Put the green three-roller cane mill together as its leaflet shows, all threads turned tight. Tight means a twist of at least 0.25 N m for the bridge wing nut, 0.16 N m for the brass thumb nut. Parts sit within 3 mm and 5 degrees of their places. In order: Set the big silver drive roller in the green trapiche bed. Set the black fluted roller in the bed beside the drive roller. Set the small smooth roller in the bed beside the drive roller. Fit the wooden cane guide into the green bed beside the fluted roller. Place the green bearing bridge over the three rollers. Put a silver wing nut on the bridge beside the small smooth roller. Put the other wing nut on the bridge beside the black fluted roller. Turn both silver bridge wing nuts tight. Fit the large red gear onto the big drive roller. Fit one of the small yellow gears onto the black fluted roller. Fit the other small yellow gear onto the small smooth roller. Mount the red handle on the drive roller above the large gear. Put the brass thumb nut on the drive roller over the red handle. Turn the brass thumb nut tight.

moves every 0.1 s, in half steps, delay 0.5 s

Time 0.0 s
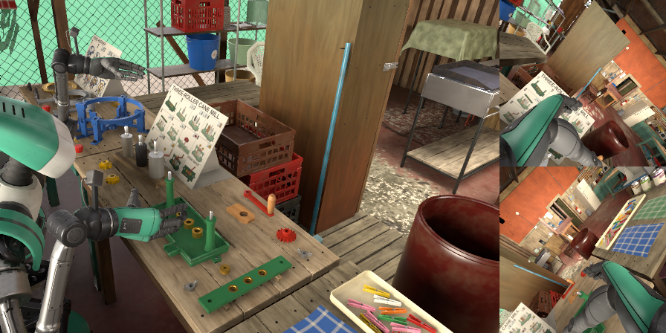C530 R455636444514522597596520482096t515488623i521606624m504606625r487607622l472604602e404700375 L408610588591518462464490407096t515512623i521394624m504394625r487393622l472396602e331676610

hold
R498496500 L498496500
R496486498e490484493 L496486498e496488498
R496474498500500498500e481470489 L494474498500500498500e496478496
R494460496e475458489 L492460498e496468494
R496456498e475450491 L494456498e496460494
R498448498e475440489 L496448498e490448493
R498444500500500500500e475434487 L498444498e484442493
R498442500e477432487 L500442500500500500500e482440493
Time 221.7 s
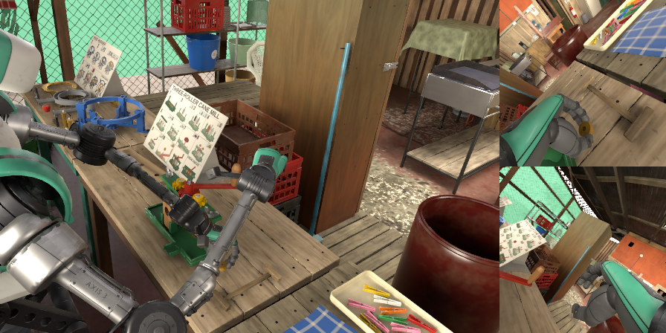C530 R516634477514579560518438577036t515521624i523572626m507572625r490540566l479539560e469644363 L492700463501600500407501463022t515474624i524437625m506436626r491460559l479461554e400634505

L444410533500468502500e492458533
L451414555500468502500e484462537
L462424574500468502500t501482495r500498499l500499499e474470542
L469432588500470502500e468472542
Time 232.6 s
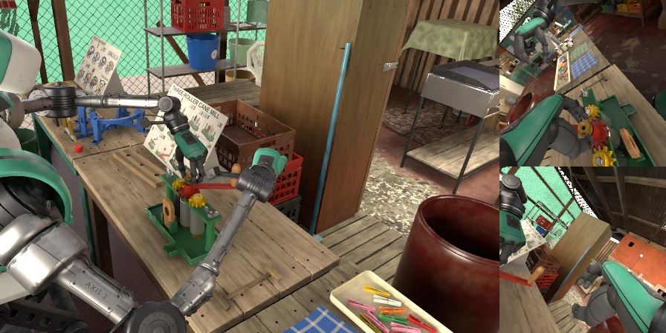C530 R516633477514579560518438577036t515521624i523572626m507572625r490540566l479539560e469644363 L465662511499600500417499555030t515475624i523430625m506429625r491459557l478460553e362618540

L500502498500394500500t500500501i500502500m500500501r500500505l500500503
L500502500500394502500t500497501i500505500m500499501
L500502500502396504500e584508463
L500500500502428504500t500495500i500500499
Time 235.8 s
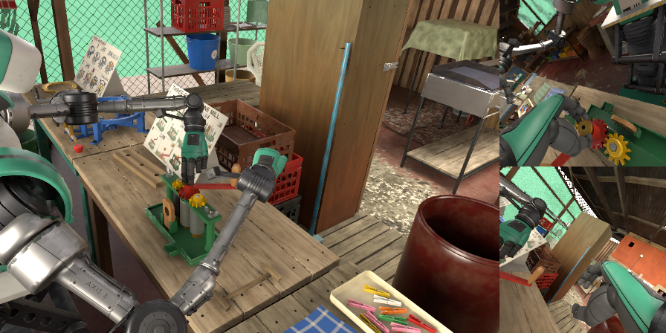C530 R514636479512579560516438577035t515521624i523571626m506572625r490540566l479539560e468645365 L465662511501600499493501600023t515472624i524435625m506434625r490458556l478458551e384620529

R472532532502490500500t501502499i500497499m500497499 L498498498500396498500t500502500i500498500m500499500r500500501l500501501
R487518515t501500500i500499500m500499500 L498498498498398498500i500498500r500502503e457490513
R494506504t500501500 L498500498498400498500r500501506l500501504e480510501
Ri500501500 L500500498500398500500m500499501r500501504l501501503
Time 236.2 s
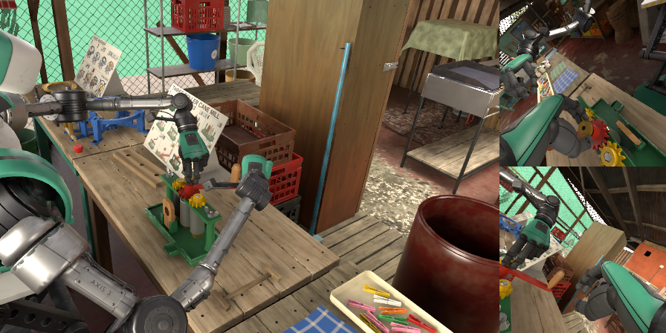C530 R503648493499577564499436577011t515534624i523559626m507560625r490540566l479539560e466651375 L465662511499600501435499576028t515475624i524433625m506431624r490458556l478458551e368621537

R500500500 L500500498500396500500r500501503
L500500500500394500500r500500502l500500502
L500502500502394502500t500498500i500500501m500502500r500500505l500501505
L502502500502394502500t500495500i500498501m500505500
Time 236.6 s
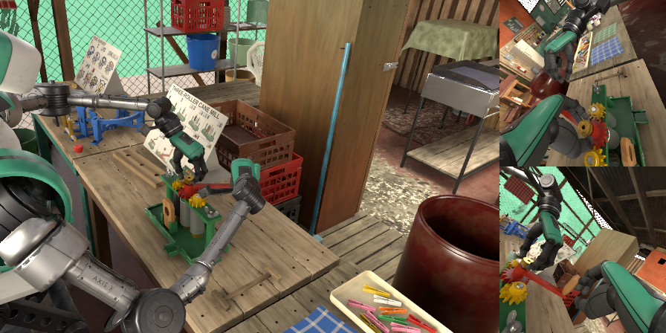C530 R499652497496577564495436576008t515535624i523558625m507558625r490540566l479539560e465653378 L464663511499600499401500514031t515477624i524431625m506430624r490460559l478459552e359620540

L500502498502396502500m500505500e584508463
L500500498502428502500t500496500m500505500
L498498498502472502500t500499500i500502499m500501499
L498498500502528502500t501495499i500505499m500505498r500500499
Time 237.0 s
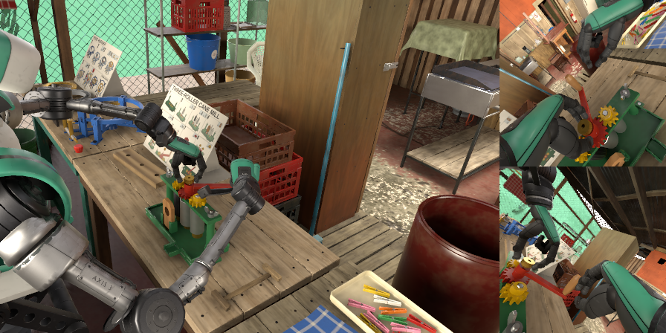C530 R499652497496577564495436576008t515536624i523558625m507559625r490540566l479539560e465653378 L464662511500600499418500443032t515477624i524430625m506429625r490460563l478460556e367622537

L498498500500572500500t501488496i499509498m500508496r500500497l501500498
L498498500500596500500t502482494i499510498m500511496e424488535
L498498500502604498500r500500497l501499497
L498496498502608498500t500483495r500500497
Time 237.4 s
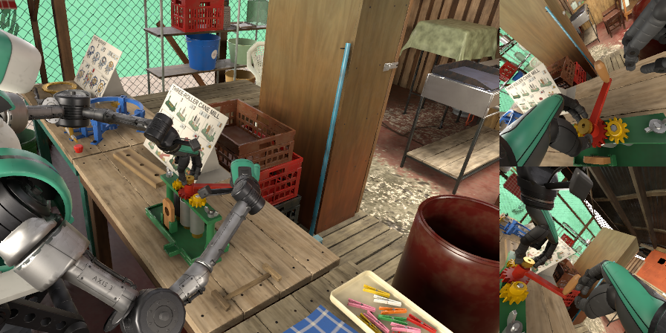C530 R499652497496577564495436576008t515536624i523558625m507559625r490540566l479539560e465653378 L465663511501600500455500411027t515472624i524428626m506432626r490460566l478461559e378623532

L500496498500608498500l501500498
L500496498500604498500r500500497l500500498
L500496498500602498500t500484495r500500497l500500498
L500496498500602498500
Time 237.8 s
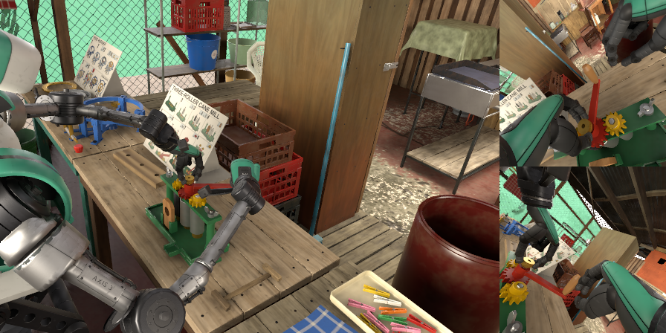C530 R499652497496577564495436576008t515536624i523558625m507559625r490540566l479539560e465653378 L465663511499600500418499443023t516470623i524432625m506433625r490460564l479461557e366622538

R500498498 L500496498498604498500r500499497l500499498
L500498498498604498500
L500498496500606498500
L500498494500606498500r499499499l500499498e588488469
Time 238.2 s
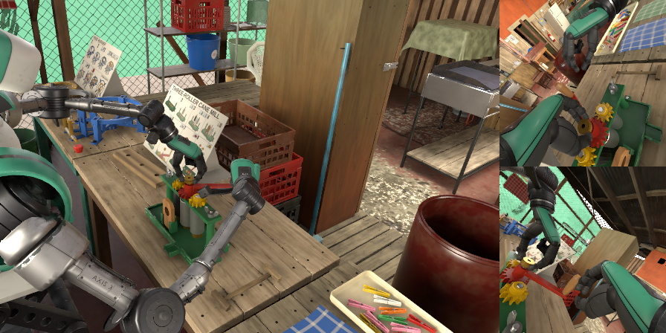C530 R499652497496577564495436576008t515536624i523558625m507558625r490540566l479539560e465653378 L464663511499600501401499514022t515470624i524433625m506433625r491460560l479460555e360621540

L500498494500606500500t501485495i499507498m500508497
L500498494500578500500t500492498i500502499m500503499l500500499
Lt500499500i500499500m500499500r501501501l500501501
L498498496502480500500t500499500i500497501m500497501
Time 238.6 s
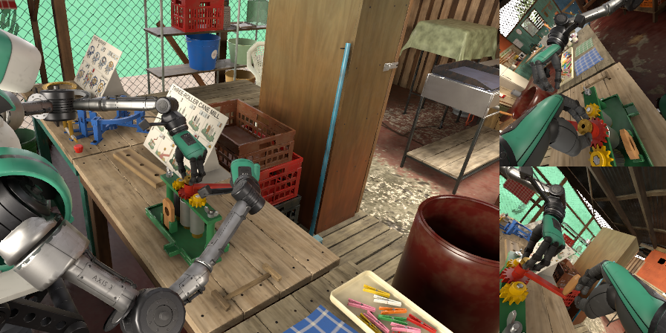C530 R499652497496577564495436577008t515536624i523558625m507559625r490540566l479539560e465653378 L465663511500600500436500577022t515470624i524433625m506433625r491459557l479459553e370623536

L496498496502432502500t499500499i500497500m500497500
L496500500500402502500t500499499i500496500m500496500
L498500500500394502500i500498500e408502538
L498498500500392500500i500500501
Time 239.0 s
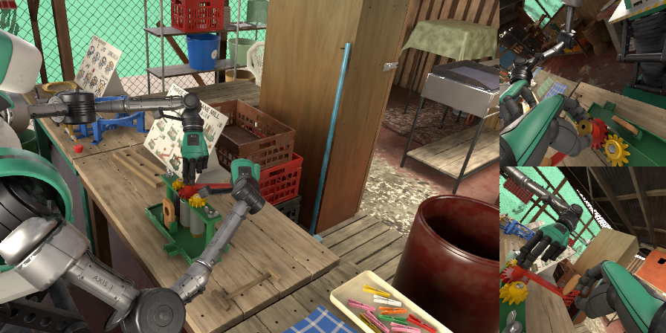C530 R499652497496577564495436577008t515536624i523558625m507559625r490540566l479539560e465653378 L465663511500600499492501600023t516473624i524434624m506434625r490459557l478459551e384620529

L498498498500392500500i500501500
L498500496498394500500
L500500498500398498500t500502500r499500502l500500502
L500500498500398498500i500499500l501502503
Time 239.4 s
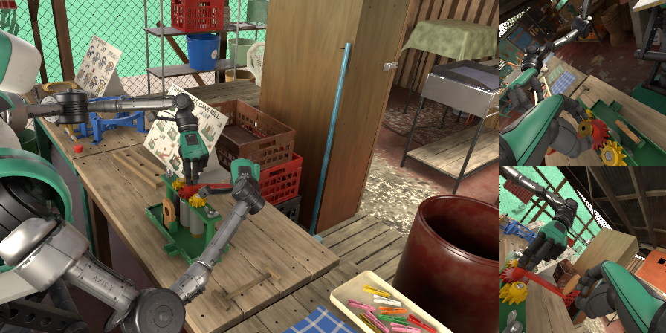C530 R499652497496577564495436576008t515536624i523558625m507559625r490540566l479539560e465653378 L465663511500600500439499580030t515474624i524430625m506430625r491460558l478459552e369622537

L500500500500396500500r499499504l501501505
L500500500500396500500r500500504e543502489
L500500500500394502500t500502501r500501505l500500503
L500500500502394502500t500497501i500503500m500505500r500501504l500500503
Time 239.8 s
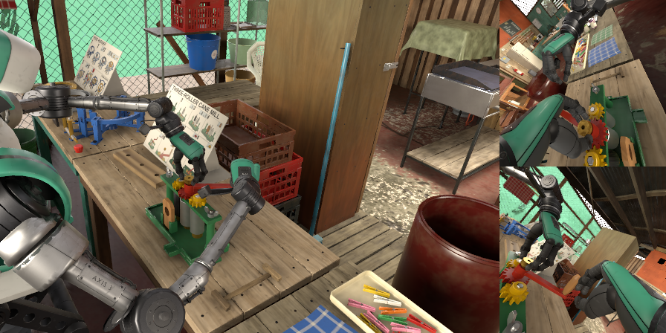C530 R499652497496577564495436576008t515536624i523558625m507558625r490540566l479539560e465653378 L464663511499600500403499526029t515474624i524431625m506429625r491460558l478459552e360620540

L500500500502394502500r500500503
L500500498502420502500t500495500i500499500m500505500e566504468
L498500498i500499500m500501500
L498500500502516502500t500495499i499502500m500503499r500500499
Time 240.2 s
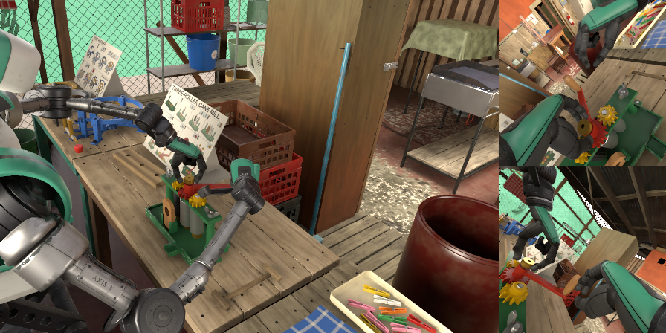C530 R499652497496577564495436576008t515536624i523558625m507558625r490540566l479539560e465653378 L464663511500600499415499447032t515476624i524430625m506429625r490460563l479461557e367620538

L496500500502564500500t501489497i499507499m500507497r500500497l500500497
L496498500502594500500t502482494i499510498m500510496l501500497
L498498500500604498500t501485495i499508498m500509497r500500497e424486531
L500496498500606498500t500484495i499509498m500509497r500500497l501499498
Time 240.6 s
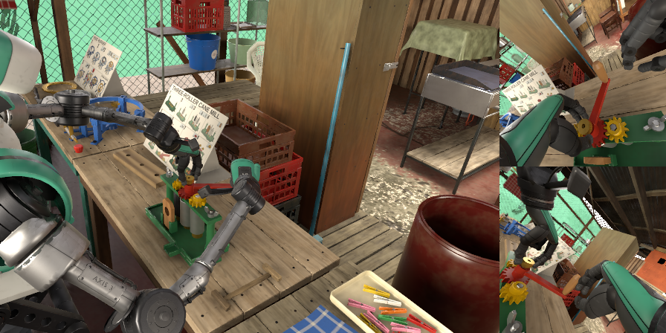C530 R499652497496577564495436576008t515536624i523558625m507559625r490540566l479539560e465653378 L465663511501600499454500411027t515473624i524431625m506432626r490460566l479461560e379622532

L500496498500606498500l500500498
L500496498500604498500r500500497l500500498
L500496498500602498500r500500497l500500498
L500496498500600498500
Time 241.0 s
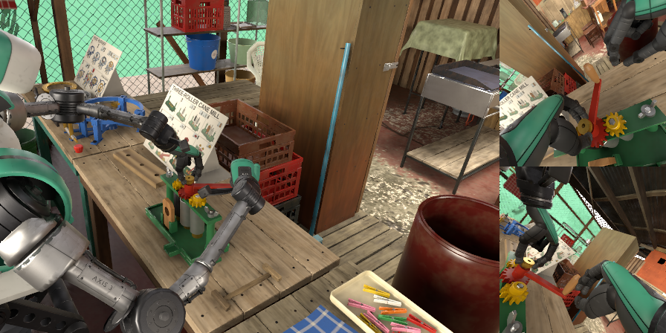C530 R499652497496577564495436576008t515536624i523558625m507559625r490540566l479539560e465653378 L464663511499600500419500441022t516469624i524432625m506432625r490460563l479461557e367620538

L500496498500600498500t502484495r500499497l500499498
L500496498500602498500
L500498496498604498500
L500498496498606498500r499499499l500499498
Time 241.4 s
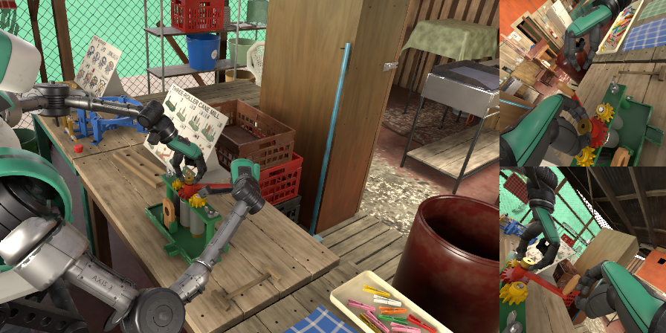C530 R499652497496577564495436576008t515536624i523558625m507558625r490540566l479539560e465653378 L464663511499600501402499520022t515470624i524433625m506433625r490460560l479460554e360619540

L500498494500606498500e594488460
L500498492500588500500
L498498492500550500500i499506498r500498499
hold
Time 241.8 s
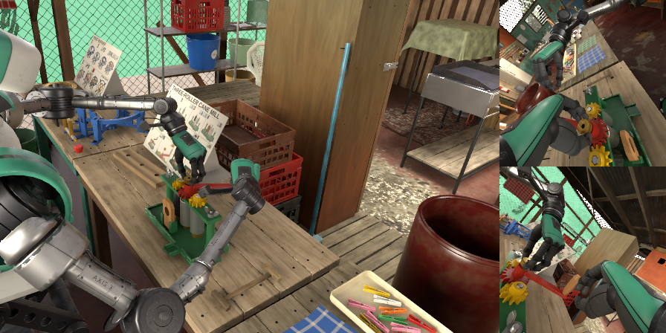C530 R499652497496577564495436577008t515536624i523558625m507559625r490540566l479539560e465653378 L465663511500600500439500579022t515470624i524434625m506433625r490459557l479459552e369621537

hold
hold
Lt502481494m500506498
hold
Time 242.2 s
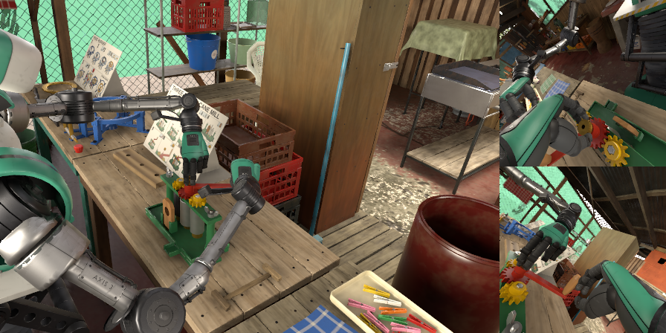C530 R499652497496577564495436577008t515536624i523558625m507558625r490540566l479539560e465653378 L465663511501600499493501600022t515472624i524435625m506435625r490458556l478459551e384619530

hold
R498498496
hold
hold
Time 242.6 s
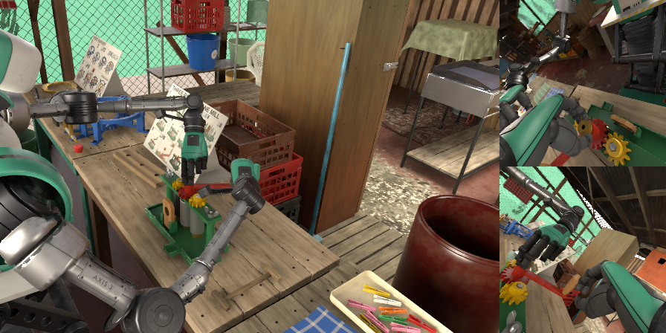C530 R499652497496577564495436577008t515536624i523558625m507558625r490540566l479539560e465653378 L465663511501600499494501600022t515472624i523435625m506435625r490457556l478459551e384619529

hold
R498502508 Lt501489497i500503499m500503498
R497506516 L498498494502494502500t500499500i500501500m500501500
R497506522 L498498496502460502500t500501500i500499500m500499500
R497506522 L498498498500420502500t500501500i500498500m500498500
R495506524 L496498500500396502500t501500499i500497500m500497500e404506544
R495506524 L496498500500392500500t501501499i500497500m500496500
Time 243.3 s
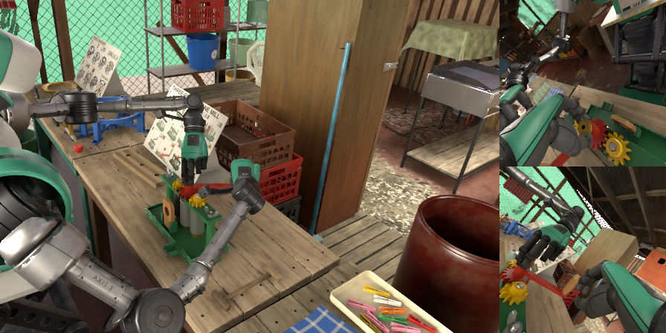C530 R499653498496577564495436577008t515536624i523558625m507558625r490540566l479539560e465653379 L465663511501600499494501600022t515472624i524435625m506434625r490457556l478459551e384619529

R497506520 L498498498500396500500i500499500
R499506516 L498500498498398500500t500501500i500499500r500501501l500501501
R501504510 L498500498500398500500i500499500m500499500r500500503l501503503
L498500498500400500500t500501501i500498501r500502506l500501504e480504503
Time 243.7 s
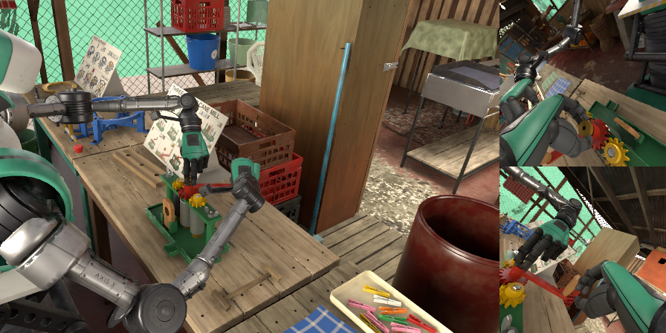C530 R499654502496577564495436576008t515536624i523558625m507558625r490540566l479539560e465653383 L465663511500600500459500591027t514476624i524434625m506433625r490457556l478459551e372621536

L500500498500398500500r500501504l500501503
L500500500500396500500r500502506l500499504
L500500500502394500500
L500502500502394500500t500498500i500502500m500501500r500501504l501500505
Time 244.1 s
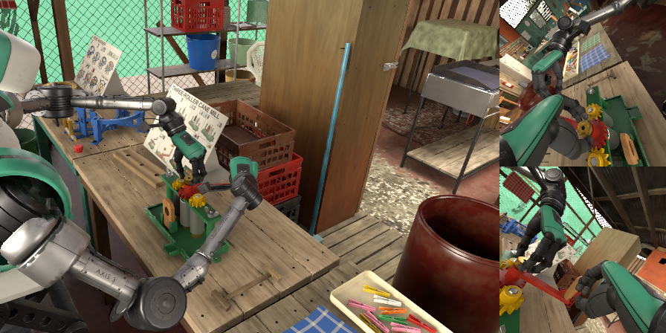C530 R498655506496577564495436576008t515536624i523558625m507558625r490540566l479539560e464653386 L464663511499600500408499539031t515476624i524432625m506430625r490457556l478459551e360619540

L500502500500394502500t500494500i500506500m500505500r500500502e576508471
L500502500500396502500m500500501
L500500500502428504500t500495500i500501500m500499500
L498500498502472504500t500498499i499503499m500502499
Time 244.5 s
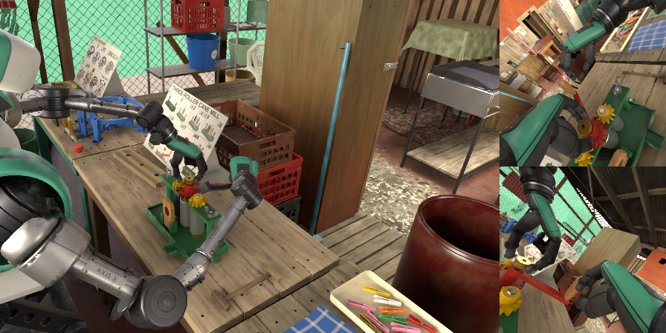C530 R498655506496577564495436576008t515536624i523558625m507558625r490540566l479539560e464653387 L464663511500600499409500460033t515477624i524430626m506429625r490460564l478460557e364621539

L496500500502526502500t501491497i499506498m500507498r500500498l500500498
L496498500502572500500t501489497i499508498m500508498r500500497
L496498500502598500500i499508498l501500497e424486537
L498498500500606498500t500488497i499509498r500500497l501500497
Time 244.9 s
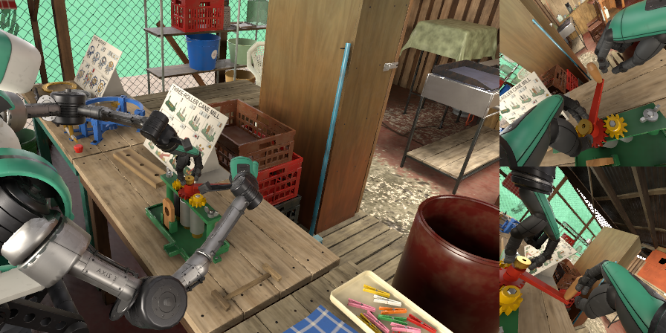C530 R499656506496577564495436576008t515536624i523558625m507558625r490540566l479539560e464653387 L465663511501600499450500413026t515472625i524433626m506430626r490460566l479461560e378623532

L498496498500606498500t500486496i498510498m500507498r500500497
L498496498500606498500t501484495i498510497m500508497l500500498
L498498498500606498500t501483495i498511497m500509497r500500497l500500498
L500496500500604498500l500500498
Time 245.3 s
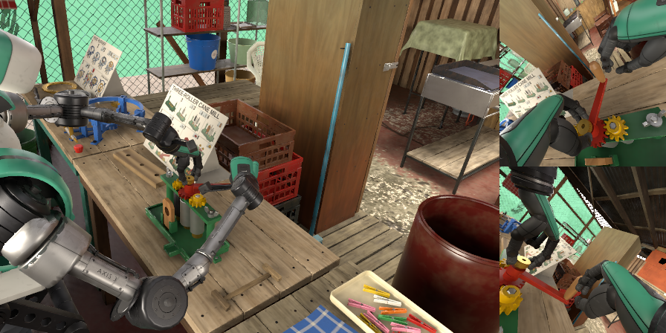C530 R498655506496577564495436576008t515536624i523558625m507558625r490540566l479539560e464653387 L465663511500600500429500429023t516470624i524433626m506432625r490460564l479460558e370622536

L500496500500604496500i499510497r500499497l500499498
L500498500500604496500
L500498498500604498500r500499498l500499498
L500498498500606500500e575498473
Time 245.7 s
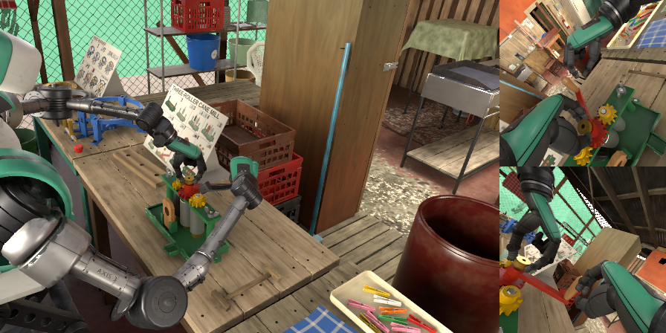C530 R498655507496577564495436576008t515536624i523558625m507558625r490540566l479539560e465654386 L464663511499600500400499496022t515470624i524434626m506432625r490460561l479460555e360621540

L500498496500606498500
L500498496500606498500t502484495i499508498m499508497r499499499l500499499
L500500494500578500500t501493498i499504499m500503499r500499500
Lt500499500i500499500m500499500r500500501l500500501
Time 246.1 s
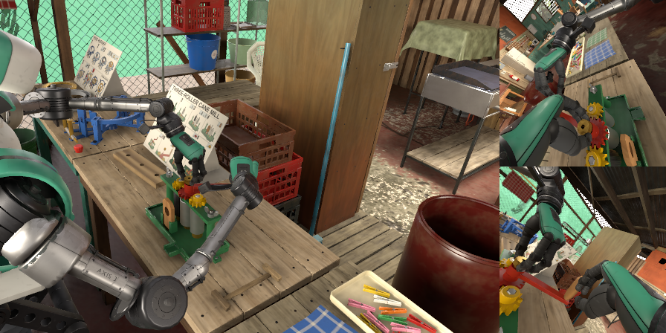C530 R498655507496577564495436576008t515536624i523558625m507558625r490540566l479539560e465654386 L464663511500600501429499571022t514470624i524435625m506432625r490459558l479459553e366622538

L498498496500480502500t499500500i500498500m501498500r500501501l500501501
L498498498500430502500t499500499i500497500m500497500e434508536
L498500500500402502500t500499499i500496500m500496500
L498500500500394500500t501501499i500496500m500496500
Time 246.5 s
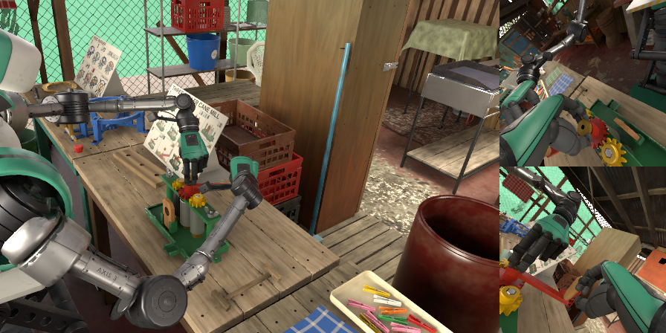C530 R498656507496577564495436576008t515536624i523558625m507558625r490540566l479539560e464653387 L465663511501600500486500599022t514471624i524435625m506433625r490458557l478459551e383620530

L498498498500394500500m500499500
L498498498500396500500t501501500
L500498498500398500500t501501500r500500502l501500502
L500500498500400498500l500500503e473482510
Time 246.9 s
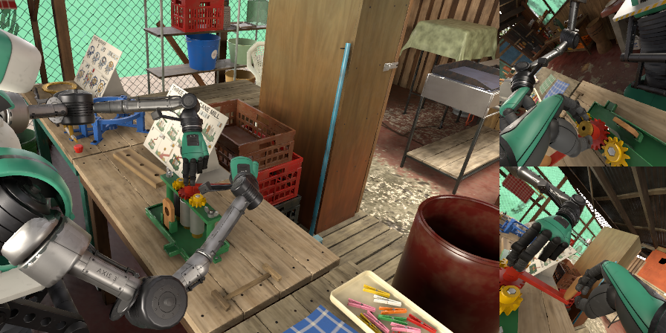C530 R498656506496577564495436576008t515536624i523558625m507558625r490540566l479539560e464653386 L465663511500600500464500593028t513475624i524433625m506431625r490459558l478459552e374622535

L500500498500400498500r500501506l501501503
R500500500 L500500500500396500500l500500502
L500500500500394500500t500501501l500500502
L500500498500394500500r500500502l500500502
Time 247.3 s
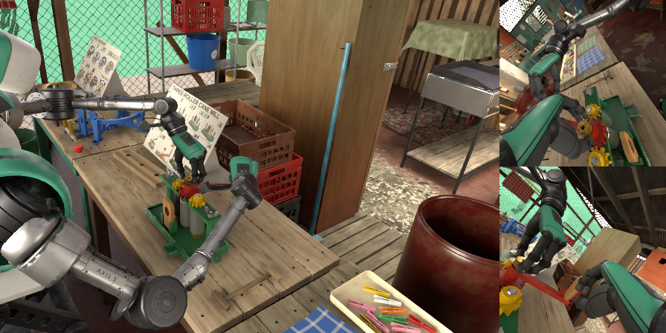C530 R498655506496577564495436576008t515536624i523558625m507558625r490540566l479539560e464653386 L464663511499600500407499536031t514476624i524430625m506430625r490459558l478459553e361620540

L500500498502394502500t501497500i500504500m500504500r500499503l501501504e575508473
L500502500502394502500t501495500m500500501
L500500500502418502500i500502500m500499500
L498500498500458502500t500496500i499499500
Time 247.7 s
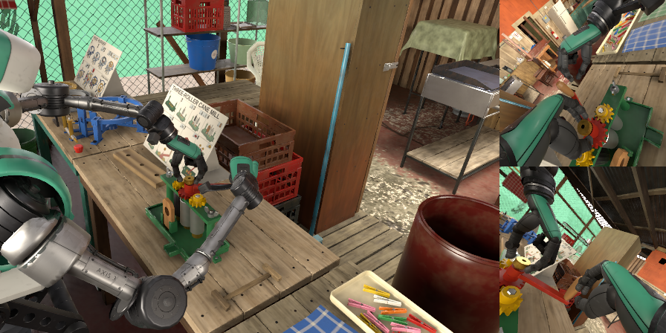C530 R498655506496577564495436576008t515536624i523558625m507558625r490540566l479539560e464653387 L464663511499600499404499473032t515476624i524430625m506429625r490460563l478460556e363620539

L498498500500510502500t500501500i499501500m500502499
L498498500502560502500t500495499i499504499m500505499r500500499l500500499e455486525
L498498500502592500500t501489497i499508498m500508498r500500497l500500497
L498498500502604498500t501487496i499508498m500507498
